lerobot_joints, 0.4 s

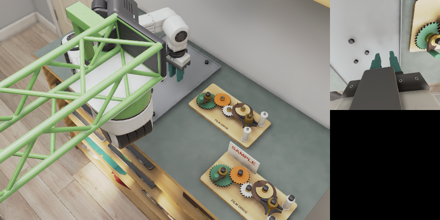R joints -79 80 93 100 -80 -89 -25, 732 203 901, 0 -1 -100, 5 -100 1, 27. Torso joints 406. Base. Camera 50 -431 1916, 42 43 -80, 70 -71 -2
{"j1.pos": -79.0, "j2.pos": 80.0, "j3.pos": 93.3, "j4.pos": 100.2, "j5.pos": -79.9, "j6.pos": -88.5, "j7.pos": -24.7, "grip.pos": 29, "t1.pos": 405.9, "forward.pos": 0.0, "left.pos": 0.0, "turn_left.pos": 0.0}

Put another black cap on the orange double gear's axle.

{"j1.pos": -84.2, "j2.pos": 79.4, "j3.pos": 95.0, "j4.pos": 93.9, "j5.pos": -79.2, "j6.pos": -85.8, "j7.pos": -13.7, "grip.pos": 29, "t1.pos": 406.4, "forward.pos": 0.0, "left.pos": 0.0, "turn_left.pos": 0.0}
